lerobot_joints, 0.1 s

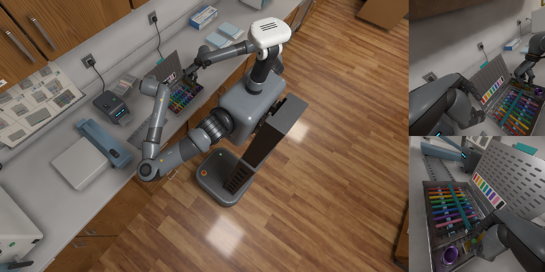R joints 40 65 -61 111 73 -46 14, 518 -147 43, -25 8 -97, 74 66 -14, 0, tips 16 34 124, 24 57 125, 6 44 70, -13 40 63. L joints 19 67 -18 139 60 -66 45, 495 140 253, -2 -27 -96, -93 35 -8, 11, tips 17 -27 123, 25 -65 125, 6 -44 75, -13 -40 67. Torso joints 757. Base. Camera -122 539 1121, 26 -36 -90, -76 -65 4
{"right_j1.pos": 40.0, "right_j2.pos": 64.7, "right_j3.pos": -60.7, "right_j4.pos": 111.0, "right_j5.pos": 73.0, "right_j6.pos": -46.3, "right_j7.pos": 13.7, "right_grip.pos": 0, "right_thumb_x.pos": 16.5, "right_thumb_y.pos": 33.8, "right_thumb_z.pos": 123.6, "right_index_x.pos": 24.4, "right_index_y.pos": 57.5, "right_index_z.pos": 125.2, "right_middle_x.pos": 5.6, "right_middle_y.pos": 43.9, "right_middle_z.pos": 70.0, "right_ring_x.pos": -13.2, "right_ring_y.pos": 40.3, "right_ring_z.pos": 63.0, "left_j1.pos": 19.4, "left_j2.pos": 66.6, "left_j3.pos": -18.0, "left_j4.pos": 138.7, "left_j5.pos": 60.5, "left_j6.pos": -66.0, "left_j7.pos": 45.2, "left_grip.pos": 11, "left_thumb_x.pos": 16.6, "left_thumb_y.pos": -27.3, "left_thumb_z.pos": 123.3, "left_index_x.pos": 25.2, "left_index_y.pos": -65.1, "left_index_z.pos": 124.6, "left_middle_x.pos": 5.6, "left_middle_y.pos": -43.8, "left_middle_z.pos": 75.4, "left_ring_x.pos": -13.1, "left_ring_y.pos": -40.0, "left_ring_z.pos": 67.1, "t1.pos": 756.8, "forward.pos": 0.0, "left.pos": 0.0, "turn_left.pos": 0.0}

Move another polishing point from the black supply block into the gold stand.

{"right_j1.pos": 39.8, "right_j2.pos": 64.3, "right_j3.pos": -60.9, "right_j4.pos": 110.5, "right_j5.pos": 72.6, "right_j6.pos": -46.0, "right_j7.pos": 13.6, "right_grip.pos": 0, "right_thumb_x.pos": 17.5, "right_thumb_y.pos": 36.5, "right_thumb_z.pos": 122.9, "right_index_x.pos": 24.5, "right_index_y.pos": 54.4, "right_index_z.pos": 124.5, "right_middle_x.pos": 5.6, "right_middle_y.pos": 43.9, "right_middle_z.pos": 69.9, "right_ring_x.pos": -13.1, "right_ring_y.pos": 40.3, "right_ring_z.pos": 63.6, "left_j1.pos": 19.4, "left_j2.pos": 66.5, "left_j3.pos": -18.0, "left_j4.pos": 138.7, "left_j5.pos": 60.5, "left_j6.pos": -66.1, "left_j7.pos": 45.2, "left_grip.pos": 11, "left_thumb_x.pos": 16.6, "left_thumb_y.pos": -27.3, "left_thumb_z.pos": 123.3, "left_index_x.pos": 24.9, "left_index_y.pos": -64.8, "left_index_z.pos": 124.6, "left_middle_x.pos": 5.6, "left_middle_y.pos": -43.8, "left_middle_z.pos": 75.7, "left_ring_x.pos": -13.1, "left_ring_y.pos": -40.0, "left_ring_z.pos": 67.2, "t1.pos": 756.8, "forward.pos": 0.0, "left.pos": 0.0, "turn_left.pos": 0.0}
